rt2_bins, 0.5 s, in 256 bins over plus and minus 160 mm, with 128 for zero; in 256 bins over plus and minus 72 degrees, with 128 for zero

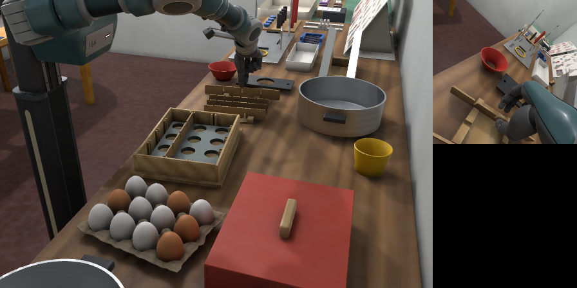R 436 253 60, 0 1 -100, -12 99 1, 18, tips 15 30 124, 24 63 125, 7 64 125, -10 40 66, -21 40 59. Base. Camera 747 -964 566, -27 82 -50, 95 31 0

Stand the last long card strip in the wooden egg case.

0 128 129 111 128 127 127 249 128 130 128 128 123 128 128 123 128 128 128 128 128 128 128 128 128 128
